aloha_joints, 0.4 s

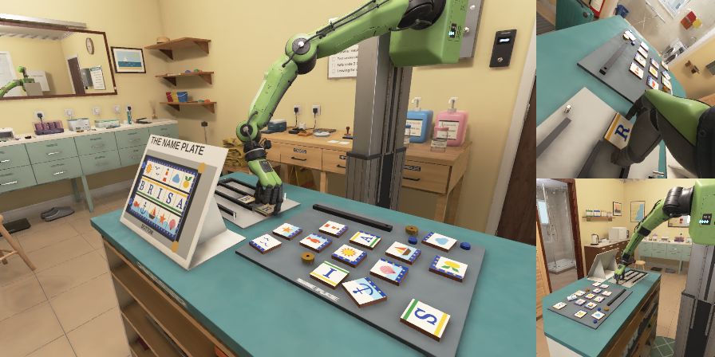R joints -59 54 44 44 43, -29 -624 25, -11 -13 -98, 98 14 -13, 43, tips 15 7 124, 15 86 126, 6 43 74, -10 40 66. Torso joints 910. Base. Camera 626 -1031 367, -80 51 -32, 55 84 -3
[-1.030, 0.946, 0.769, 0.775, 0.748, 0.44, 0.015, 0.007, 0.124, 0.015, 0.086, 0.126, 0.006, 0.043, 0.074, -0.010, 0.040, 0.066, 0.910, 0.000, 0.000, 0.000]

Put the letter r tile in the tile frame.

[-1.078, 0.960, 0.801, 0.731, 0.757, 0.44, 0.015, 0.008, 0.124, 0.015, 0.087, 0.126, 0.006, 0.043, 0.074, -0.010, 0.040, 0.066, 0.909, 0.000, 0.000, 0.000]
